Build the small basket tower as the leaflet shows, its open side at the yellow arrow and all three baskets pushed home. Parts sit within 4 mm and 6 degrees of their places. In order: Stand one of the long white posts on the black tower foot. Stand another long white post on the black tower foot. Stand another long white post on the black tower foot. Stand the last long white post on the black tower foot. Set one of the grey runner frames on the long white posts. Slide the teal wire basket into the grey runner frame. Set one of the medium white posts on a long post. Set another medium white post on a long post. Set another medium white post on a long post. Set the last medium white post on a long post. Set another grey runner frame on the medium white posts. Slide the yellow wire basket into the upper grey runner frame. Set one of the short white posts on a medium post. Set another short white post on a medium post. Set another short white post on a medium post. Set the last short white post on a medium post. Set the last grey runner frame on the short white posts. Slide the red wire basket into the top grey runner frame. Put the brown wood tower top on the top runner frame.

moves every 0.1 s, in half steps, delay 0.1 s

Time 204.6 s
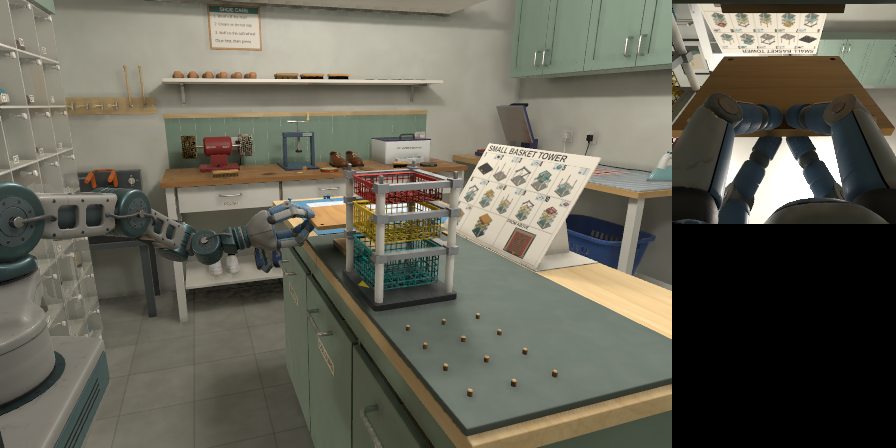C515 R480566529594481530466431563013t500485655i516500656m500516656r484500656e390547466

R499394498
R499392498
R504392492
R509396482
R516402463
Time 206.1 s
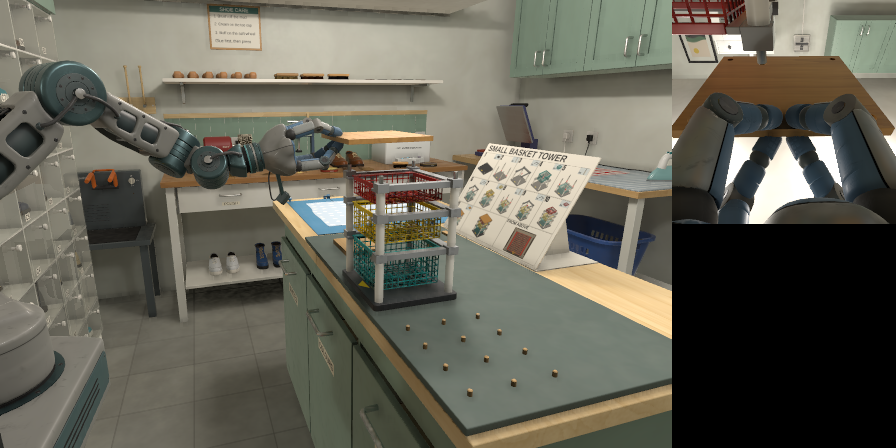C515 R499515488593481531465431563013t500485655i515500656m500516656r484500656e393492432

R535518425
R529518440500500500500
R525518451t500519489m500467476r534500475
R515518467
R508516481
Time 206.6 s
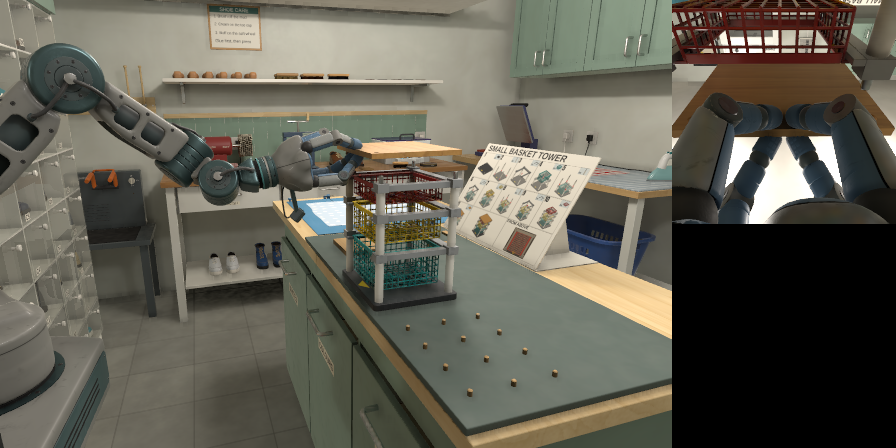C515 R507520469593482531466430563013t500485655i516500656m500516656r484500656e399488424

R503510495
R503502497
hold
hold
R500506500
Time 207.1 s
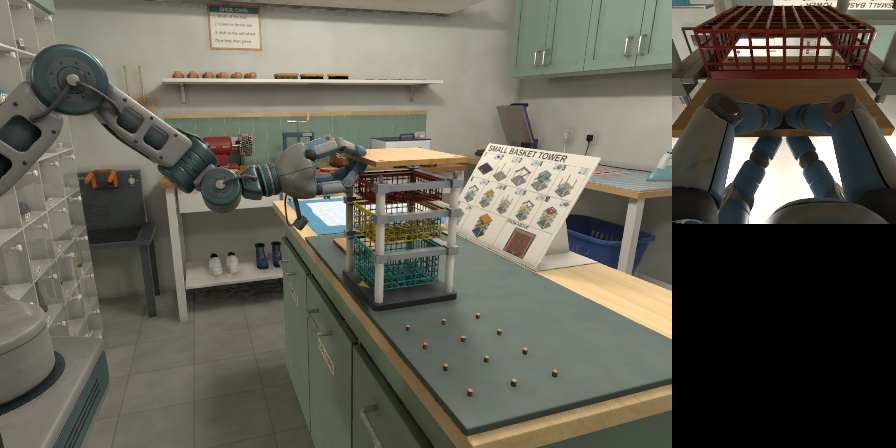C515 R509522467593482531466430563013t500485655i516500656m500516656r484500656e400488423

R501514502
R501516502
R501514502
R500510500
R500508500
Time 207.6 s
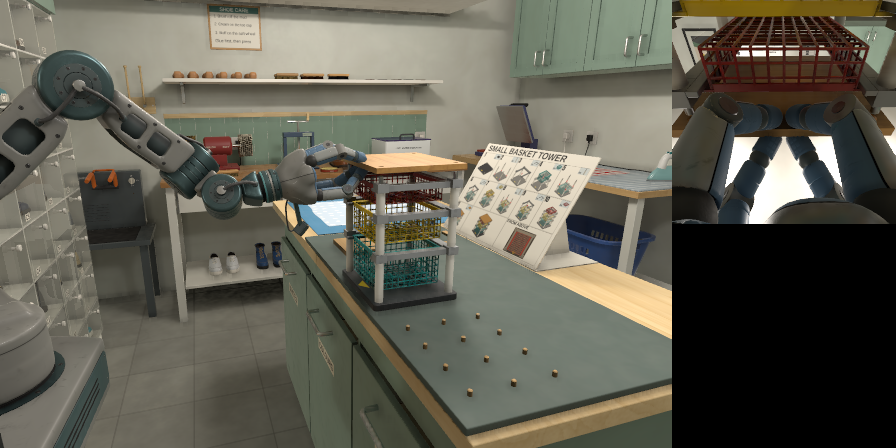C515 R509526467593482531466431563013t500485655i516500656m500516656r484500656e402490425

R500508500
R500506500
R500506500
R499504498
R500502500
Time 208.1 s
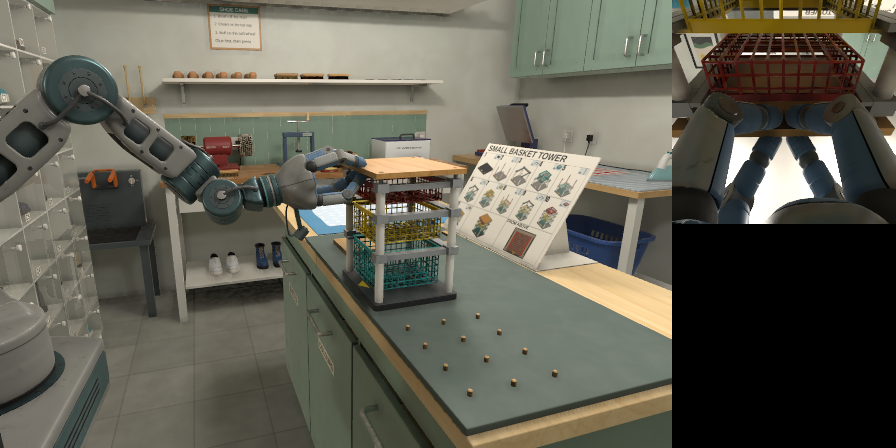C515 R509528467593482531466430563013t500485655i516500656m500516656r484500656e403492426

R500500500
hold
Rt500518490i467501476m500466475
R499500498500500500500t500514493i474501484m500473483r527501483
R499498498498500501500t500505498i491500495m500490495r510500495
R500496500498500504500t500499500i501500500m500501500r499500500
R500496500498500504500t500498500i502500500m500502500r498500500
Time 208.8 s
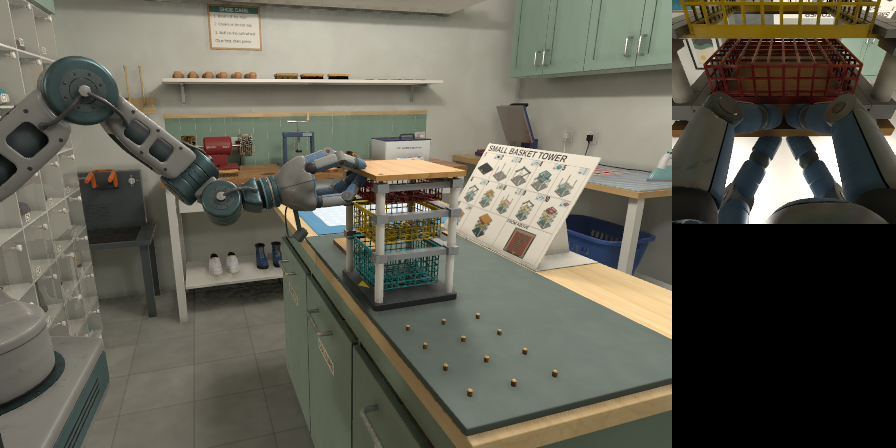C515 R509528467594483531466431564014t500484656i516500656m500517656r483500656e402492425

R499498498498500504500
R499498498
hold
R497500500m500499499r501500499
R494502499
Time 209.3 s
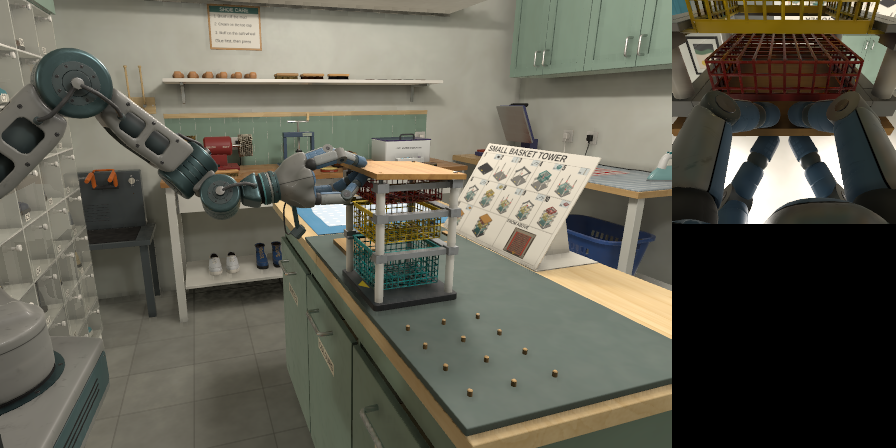C515 R509528467594486531468430564019t500482656i519500657m500520657r480500657e401489424

R493504498t500501499
R493506498i499500499
R492506496
R488506495m500498499
R479504494r502500499
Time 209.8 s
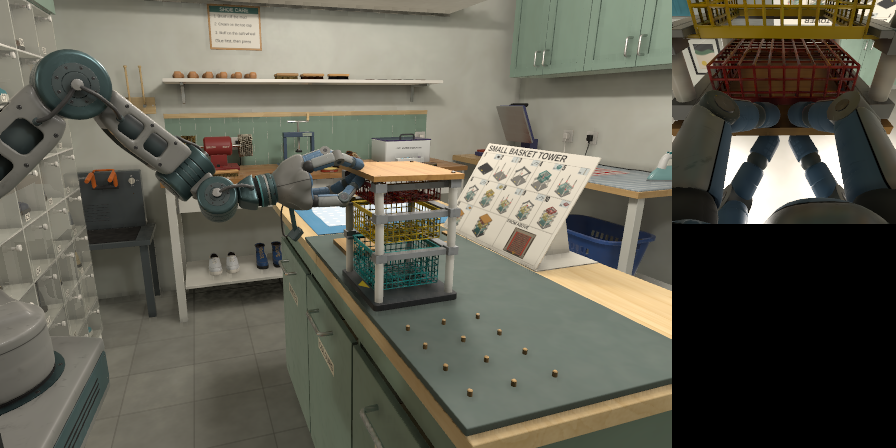C515 R507529467594486531468430565019t500481655i519500656m500520656r480500656e401490424

R468500490t500501499
R455498485
R446498485t500501500i501500500m500499500r500500499
R450500484t500498502i503500501m500502501r498500501e463504484
R457500486t500497502m500503501r497500501
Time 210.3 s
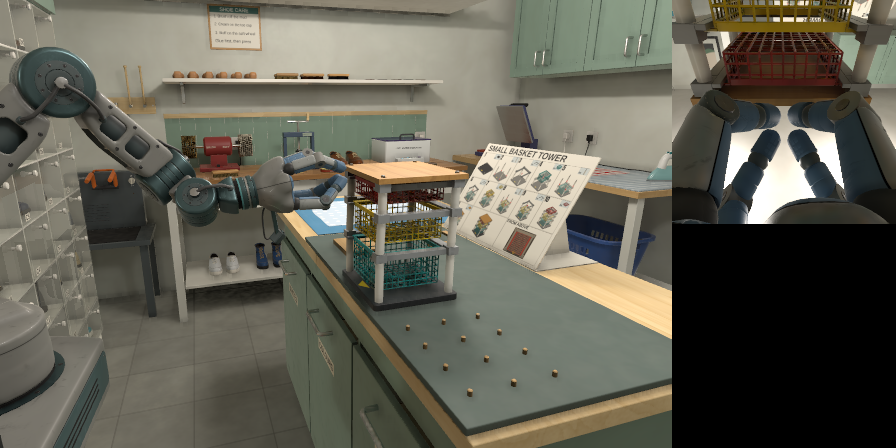C515 R497529464594486532468430564017t500482655i518500656m500518656r482500655e395489422

R467500488t500496502i503500501m500503501r497500502
R478500492
R489502496m500502501r498500501
hold
hold
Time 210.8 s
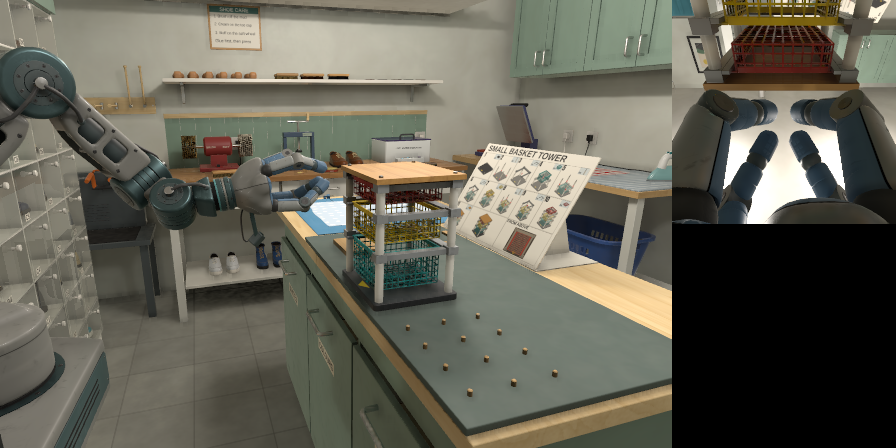C515 R489530461594486531468430564024t500478657i522500657m500521657r479500657e389489420

hold
hold
hold
hold
hold
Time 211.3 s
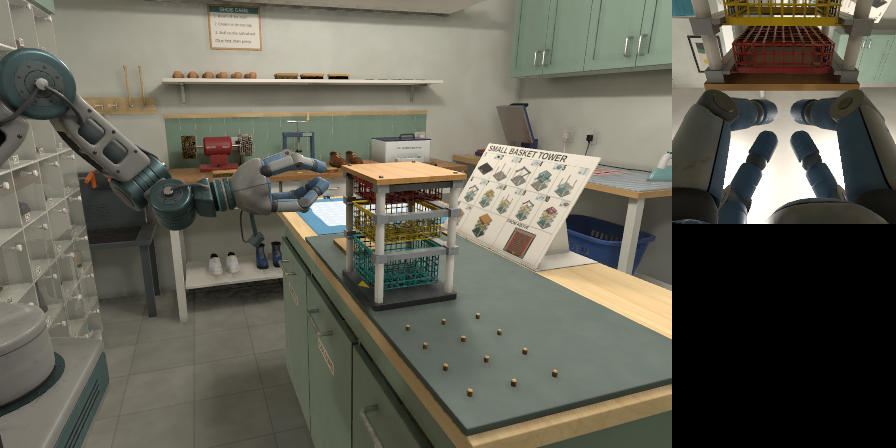C515 R489530461594486531468430564025t500478657i522500657m500522657r478500657e389490420

hold
hold
hold
hold
hold
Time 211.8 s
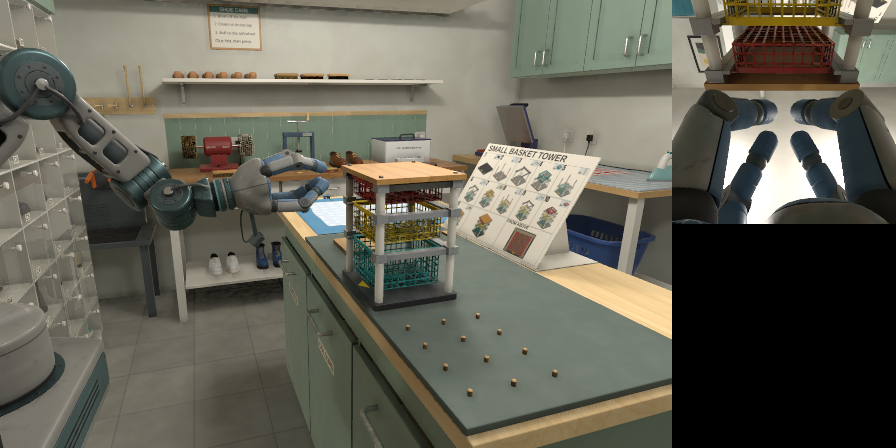C515 R489530461594486531468430564025t500478657i522500657m500522657r478500657e389490420

done
